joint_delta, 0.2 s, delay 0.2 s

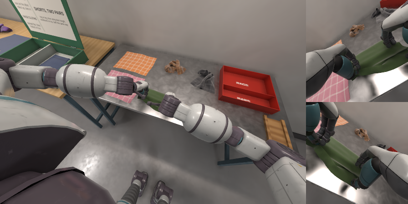R joints 65 25 -83 119 11 -93 81, 532 94 37, 4 1 -100, 100 8 4, 55, tips 21 20 154, 30 95 155, 6 96 155. L joints 66 71 -80 131 22 -62 76, 531 269 56, 1 -1 -100, -100 0 -1, 0, tips 21 -58 149, 31 -68 153, 6 -66 152. Torso joints 512. Base. Head 24 57. Camera 156 28 670, 49 22 -84, 41 -91 0

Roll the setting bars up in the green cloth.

R490500494486487517502501t500501500i500500500m500499500 L500500500499500501500500t504482491i498516493m500505497 E500500
